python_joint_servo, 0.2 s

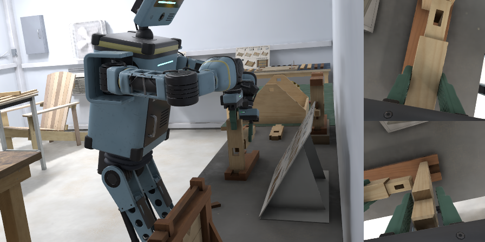R joints 98 31 -85 111 -94 94 -99, 413 -99 199, 1 1 -100, -2 -100 -1, 36. L joints 84 34 -87 108 79 -66 -19, 411 47 104, 0 -38 -93, -100 2 -1, 38. Torso joints 492. Base. Camera 739 -1560 561, -33 92 -22, 94 32 -9
right.servo_j([1.712, 0.538, -1.477, 1.930, -1.638, 1.632, -1.736])
right.gripper.move(0.036)
left.servo_j([1.471, 0.594, -1.518, 1.893, 1.378, -1.156, -0.325])
left.gripper.move(0.038)
torso.move(0.492)
base.move(0.000, 0.000, 0.000)

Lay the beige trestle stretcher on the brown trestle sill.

right.gripper.move(0.010)
left.servo_j([1.472, 0.594, -1.518, 1.893, 1.379, -1.158, -0.325])
left.gripper.move(0.025)
